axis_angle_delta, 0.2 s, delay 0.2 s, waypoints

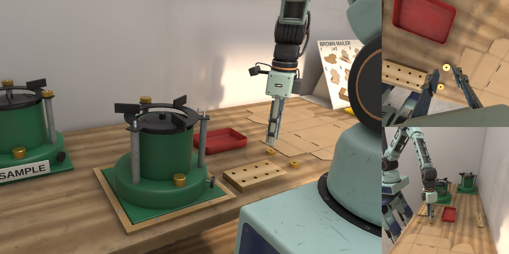R 437 -238 63, -1 0 -100, 58 -81 0, 40. Base. Camera -112 361 398, 79 -48 -39, -50 -87 5

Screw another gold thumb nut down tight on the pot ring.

position: -0.4 -0.9 -0.5; rotation: -0.30 0.14 0.94 2.1
base: 0.0 0.0 0.0
